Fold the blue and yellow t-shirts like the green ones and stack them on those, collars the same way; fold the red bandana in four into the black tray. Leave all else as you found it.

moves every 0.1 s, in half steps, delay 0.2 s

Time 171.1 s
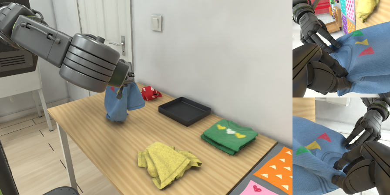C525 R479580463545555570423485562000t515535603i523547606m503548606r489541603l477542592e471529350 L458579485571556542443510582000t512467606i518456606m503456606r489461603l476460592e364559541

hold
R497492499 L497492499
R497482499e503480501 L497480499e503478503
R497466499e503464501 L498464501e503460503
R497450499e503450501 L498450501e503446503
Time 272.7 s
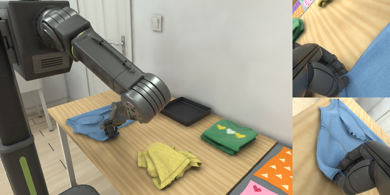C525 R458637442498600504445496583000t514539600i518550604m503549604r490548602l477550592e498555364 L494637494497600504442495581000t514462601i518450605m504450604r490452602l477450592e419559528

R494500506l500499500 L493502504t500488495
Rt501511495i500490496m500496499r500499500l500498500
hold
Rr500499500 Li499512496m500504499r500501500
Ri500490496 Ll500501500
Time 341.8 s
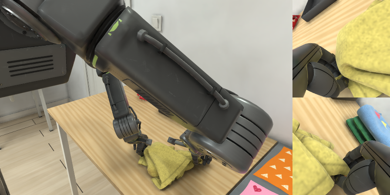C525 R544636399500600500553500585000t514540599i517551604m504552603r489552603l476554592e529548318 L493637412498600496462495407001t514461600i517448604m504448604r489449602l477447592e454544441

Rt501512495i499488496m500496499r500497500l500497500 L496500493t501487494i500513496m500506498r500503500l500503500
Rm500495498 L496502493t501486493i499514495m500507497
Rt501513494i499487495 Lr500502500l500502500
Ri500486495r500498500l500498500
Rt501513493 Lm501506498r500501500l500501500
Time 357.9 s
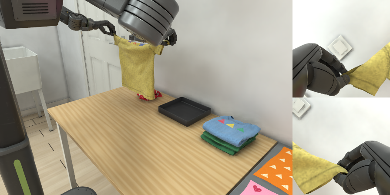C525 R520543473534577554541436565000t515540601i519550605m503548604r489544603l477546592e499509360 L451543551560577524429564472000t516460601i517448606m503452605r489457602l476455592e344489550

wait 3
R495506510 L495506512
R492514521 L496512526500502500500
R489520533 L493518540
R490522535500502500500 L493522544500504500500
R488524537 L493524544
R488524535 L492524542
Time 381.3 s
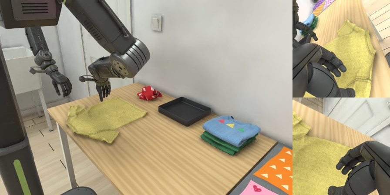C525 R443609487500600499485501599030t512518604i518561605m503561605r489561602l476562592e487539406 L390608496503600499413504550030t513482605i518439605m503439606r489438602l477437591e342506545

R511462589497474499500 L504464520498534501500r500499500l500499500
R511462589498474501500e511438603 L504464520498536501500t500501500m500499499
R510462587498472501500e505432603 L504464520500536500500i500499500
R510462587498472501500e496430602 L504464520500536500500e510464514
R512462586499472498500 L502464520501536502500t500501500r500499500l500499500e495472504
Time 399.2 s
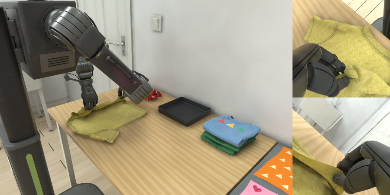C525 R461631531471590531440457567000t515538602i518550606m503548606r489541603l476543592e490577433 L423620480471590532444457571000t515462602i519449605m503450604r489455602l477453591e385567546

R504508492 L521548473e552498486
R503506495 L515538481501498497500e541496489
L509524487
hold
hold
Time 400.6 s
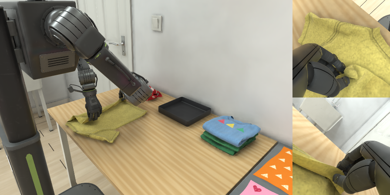C525 R462633530471590532440456567000t515538602i518550606m503547605r489541603l476543592e489578432 L429630473471590533442456569000t514462602i519449605m503450604r489455602l477453591e398568542

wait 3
R498498501494500495500t500513494i499486495m500494497r500501500 L497498499495500497500t500488495i498512496
R498498501491500490500t499503498i500492497m500498498r500505500l500504500 L498498501491500492500
R496496501486500488500t498493502i500499499m500503500r500507500l500508500 L496498501488500489500t500493497i498509497m500502499r500498500l500499500
R496496501485500486500t498491502i500500499r500507500l500507500e525468521 L496498501485500486500t499503501i499503499m500499500r500495500l500495501
R496496501483500484500t498486502i500505499m500508500r500507499l500508500 L496498501485500486500t499512502i500498500m500496501r500492500l500493500
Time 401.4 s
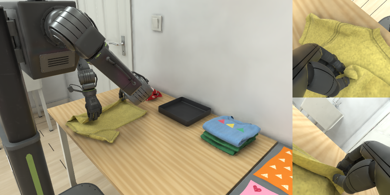C525 R463633530472591531439459567000t515537602i518550606m503547605r489543602l476544592e490577433 L429630473472591531442458570000t514462602i518449605m503450604r489455602l477453591e397567542

R497496499483500484500t499492501i500503500m500503500r500505500l500504500 L496498501485500486500i500499500m501497501r500494500l500494500
R497496499483500484500t500492500i500507500m500507500r500508500l500508500 L498498501485500486500t499516502i501493500m501494501r500492500l500493500
R497496499483500484500t500498500i500503500m500502500r500505500l501504500 L498498501485500486500t500506501i500497500m500498500r500497500l500497500
R498496501485500484500t500494500i500507500m500506500r500507500l501507500 L498498501485500486500t500507500i500493500m500494500r500493500l500493500
R498496501484498482500t500496500 L496500501485500486500t500503500
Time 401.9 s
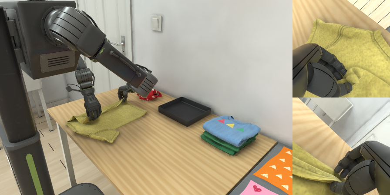C525 R462633530481596520435473571016t512525604i518553605m503553605r489553602l476554592e494571437 L429630473481596522439471573015t513474604i517447605m504447605r489447602l477445592e389566545

R499496498480498481500l500504500 L501502497483500484500
R503498495476500478500 L504504492480500481500m500498500
R504498492473500475500 L510504491479500479500
R506496492473500475500 L511504488478500477500
R509496489479500479500 L514504483482500483500
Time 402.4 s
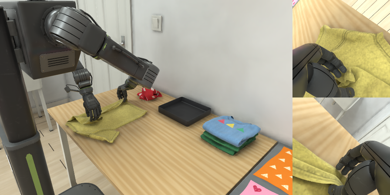C525 R463633529493599507433490573027t512519604i518560605m503559605r489560602l477562592e496565443 L429630473490599511436486576028t512481605i517440605m504441605r489440602l476439592e382565548

R514496485485500484500 L519502480485500486500
R515498481490500488500 L522502476489498491500
R517498480491500492500 L523500474491498492500
R515498481491500492500 L523500474493500492500
R515498481491500492500 L523500474493500492500
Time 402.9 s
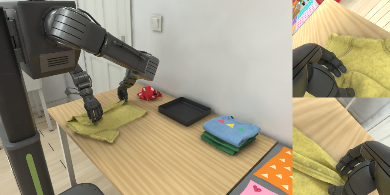C525 R465632527505600494433508574028t512519604i518560605m503559605r489560602l477562592e497560447 L432631470501600499436501577028t512481605i517440605m504440605r489440602l476439592e378566547

R515498481493500492500 L521500475493500492500
R517498480494500494500 L523500474491500492500
R517498480494500494500 L523500474491500492500
R517496480492500494500 L524498476494500494500
R514484483 L518486478
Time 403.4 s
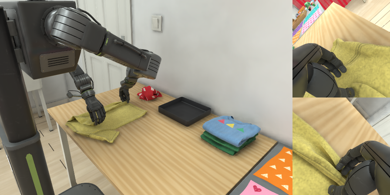C525 R468632523511599488433516573028t512519604i518560605m503559605r489560602l477562592e499558447 L437631464507600493436509576028t512481605i517440605m504440605r489440602l476439592e380570544

R510470486497500497500e520476496 L515472481
R509458487 L512462486e520492504
R509456487 L510460486e521490506
R505466490 L507470489
R503480495 L504482492
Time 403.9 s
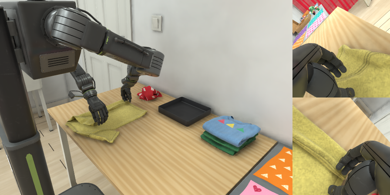C525 R471630521514598485434520572028t512519604i518560605m503559605r489560602l477562592e502555445 L441629461509599490436513576028t512481605i517440605m504440605r489440602l476439592e383571543

hold
hold
hold
hold
R520492464503500501500t500499500m500501500r500501500l500501500 L499490525501500502500
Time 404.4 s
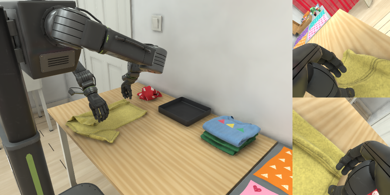C525 R472625519514598485434521572028t512519604i518560605m503559605r489560602l477562592e504552444 L442625459509599490436513576028t512481605i517440605m504440605r489440602l476439592e385570543

R543486430503502503500t500498500i500501500m500502500r500502500l500502500 L499482552503502503500t500501500l500499500
R562482401506502506500 L502476575506502505500
R568480389506504506500t500498500i500502500m500502500r500502500l500502500 L504476580506502505500i500499500m500499500r500499500
R569480384506504506500 L508478581506502506500
R564480382506504506500t500498500i500502500m500502500r500502500l500502500e541476370 L515480581506502506500
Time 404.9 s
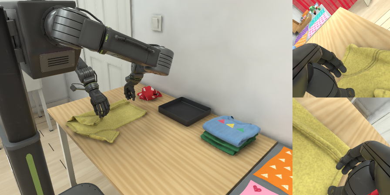C525 R477623512513598487434518573030t512518604i518561605m503561605r489561602l477563592e509551435 L442623466508599491436512576029t512482605i517440605m504440605r489440602l476438592e384565547

R553482381506502506500l500501500e532472373 L526482578508500506500
R541484376506502506500 L538486574508500506500
R521488372507504508500 L549490571508500506500
R503490367507504510500 L557494568508500506500
R481494365509504510500 L564496564506500506500
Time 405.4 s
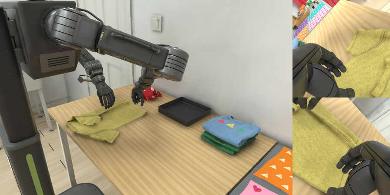C525 R489619487508599492435511575034t512516604i518563605m503563605r489564602l477565592e517547410 L447619483504600496437505577030t512482605i517439605m504439605r489439602l476438592e385552555

R464496364510504512500 L567498561508500506500e562448504
R452502371510504512500 L573500555508500506500e566458496
R444504379510504512500 L577504545508500506500e570470489
R436508394 L583508533
R432514410504502505500 L588512521505500503500
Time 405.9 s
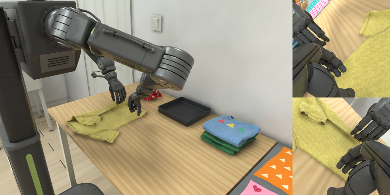C525 R484619462502600499437501578035t512516604i518563605m503563605r489564602l477565592e515542383 L460619495499600501437499578030t512482605i517439605m504439605r489439602l476438592e395542557

R430518430 L593516509
R430522444501500504500 L594520500
R434524456 L590526493502500499500
R438528463 L584528489
R444532469 L570534489502500499500
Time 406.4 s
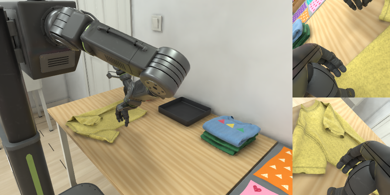C525 R471622446499600502438497579035t512516604i518563605m503563605r489564602l477565592e509540369 L478622498497600504437495578030t512482605i517439605m504439605r489439602l476438592e409542551

R452536475 L560536490
R461540483 L546540494
R469540487 L534540496
R479530492 L520530498
hold
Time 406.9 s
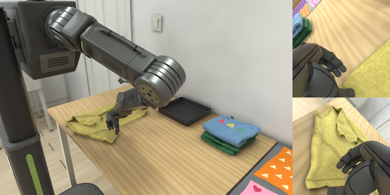C525 R462629441498600502438497578035t512516604i518563605m503563605r489564602l477565592e506545367 L491629497496600504437495578030t512482605i517439605m504439605r489439602l476438592e419549542

L502508499
hold
hold
hold
hold
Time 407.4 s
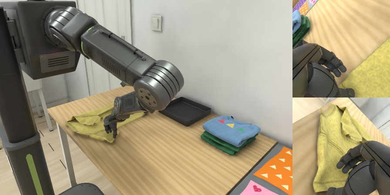C525 R460632440498600502438497578035t512516604i518563605m503563605r489564602l477565592e505548368 L493632496497600504437495578030t512482605i517439605m504439605r489439602l476438592e421552538

hold
R498500501502500499500 L496498501
hold
R496500501 L497496503
hold
L496498501
hold
R498498501
hold
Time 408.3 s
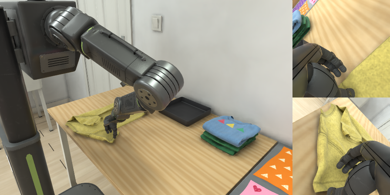C525 R460632440498600503438496578035t512516604i518563605m503563605r489564602l477565592e505548368 L493632497497600504437495578030t512482605i517439605m504439605r489439602l476438592e421552538

R498502501 L498502501
R498508501 L498508501
R497514499 L498512501
R497518499 L498516501
R497520499 L499518503e505508490
R497520499 L499518503
R498516501t501502500i500499500m500499500r500495500l500495500 L497516503t501496500i500502500m500501500r500502500l500501500
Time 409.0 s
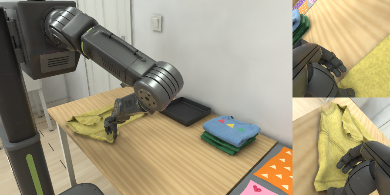C525 R460634440498600503438496578035t512516604i518563605m503563605r489564602l477565592e505549368 L493633497497600504437495578030t512482605i517439605m504439605r489439602l476438592e421554538

R497510503t501509499i500496500m500497500r500494500 Lt501492498i500504499m500502499r500506500l500506500
R495504504t500503500m500496500r500497500l500497500 L495504504t500498500i500501500m500501500r500504500l500504500
Rt500507499m500498499r500497500l500497500 L495500504t501492498i500504499m500503499r500505500l501505500
R495500504t501513497i499492499m500495499r500497500l500497500 L495500504t501486496i500508498m500504499
R495500504t502521494i499489497m500494498r500496500l500496500 L495500504t502480493i500511497m500506498
